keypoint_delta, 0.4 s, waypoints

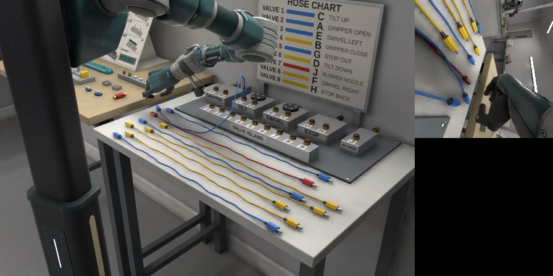R -189 547 1365, -29 72 63, -91 1 -42, 11, tips 17 29 106, 17 65 108, 6 43 74, -10 40 66, -21 39 59. Base. Camera 600, -1 46 89, 100 2 0

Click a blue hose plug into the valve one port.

R496519504518499506508500507t500500501i500501500m500500500r500500499l500501500 B500500500
